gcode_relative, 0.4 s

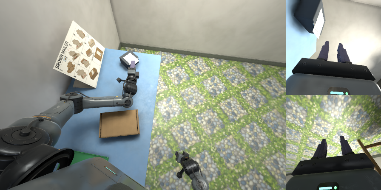R 238 -272 701, 17 3 -98, -14 99 0, 44. L 595 325 966, 88 45 -14, 13 6 99, 30. Base. Camera 209 28 1607, 32 18 -93, 49 -87 0

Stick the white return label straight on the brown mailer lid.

T1 G91 G1 X0.0 Y0.1 Z-27.8
T2 G91 G1 X0.1 Y-0.3 Z-27.8
